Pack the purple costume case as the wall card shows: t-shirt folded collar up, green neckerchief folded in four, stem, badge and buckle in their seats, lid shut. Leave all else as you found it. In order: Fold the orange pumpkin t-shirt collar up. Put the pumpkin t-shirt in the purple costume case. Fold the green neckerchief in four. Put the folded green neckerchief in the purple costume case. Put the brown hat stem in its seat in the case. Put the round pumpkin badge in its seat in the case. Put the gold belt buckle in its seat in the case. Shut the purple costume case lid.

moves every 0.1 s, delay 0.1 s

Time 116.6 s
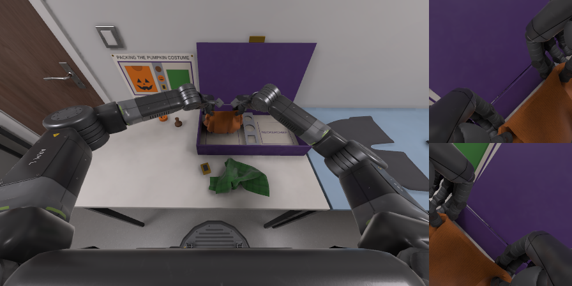C553 R531617384489599513475485596000t517546621i523562626m505559626r487552622l472554609e598585298 L499617384512599512469515406000t520453622i520439627m504446625r488451622l472448609e418566313 E500552

R499511486 L499511487
R500512487498500500500 L499512487498500500500
R500513487498500500500 L499512487498500500500
R500513488498500500500 L500512487498500500500
R499512488498500500500 L500513488498500500500e498504498
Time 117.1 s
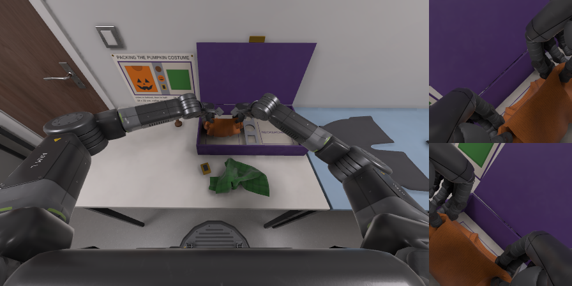C553 R531624378488599510475488596000t517546621i523562626m505559626r487552622l472554609e600588295 L499623378512599509469512406000t520453622i520439627m504446625r488451622l472448609e416569312 E500552

R500513488 L500513488
R500513488498500499500 L499512489498501500500
R500513488 L500513488
R499513489498500500500 L499513489498500500500
R500514490 L499515489
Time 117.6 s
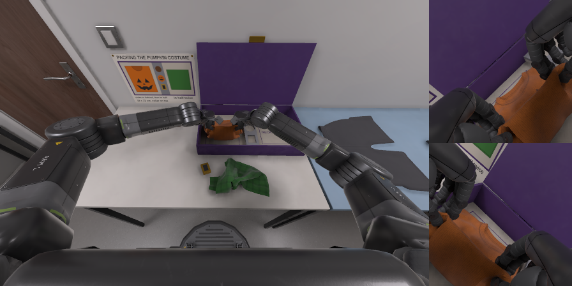C553 R531630372489599507475491596000t517546621i523562626m505559626r487552622l472554609e601591292 L499630373512599506468509406000t520453622i520439627m504446625r488451622l472448609e415572311 E500552

R500514490498500500500 L499514490498500500500
R500513490 L500514491
R500512491498500500500 L500512492499500500500
R500510493 L499510493
R500507495 L499507494499500500500
